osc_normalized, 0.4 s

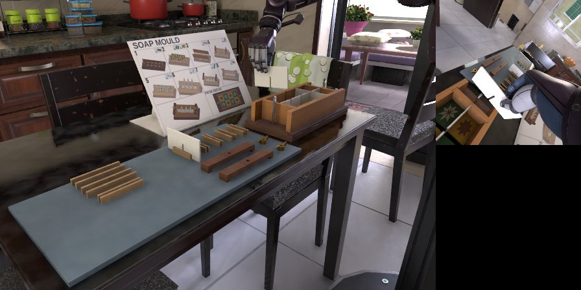R 288 -450 949, -4 8 -100, 80 60 2, 0, tips 13 32 104, 17 46 105, 3 44 105, -11 41 102, -23 41 92. Base. Camera 719 471 1166, -27 -87 -42, -96 30 -1

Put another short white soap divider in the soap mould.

[-0.537, -0.166, -0.024, 0.005, 0.002, 0.010, 1.00, 0.000, 0.000, 0.000, 0.000, 0.000, 0.000, 0.000, 0.000, 0.000, 0.000, 0.000, 0.000, 0.000, 0.000, 0.000, 0.000, 0.000, 0.000]
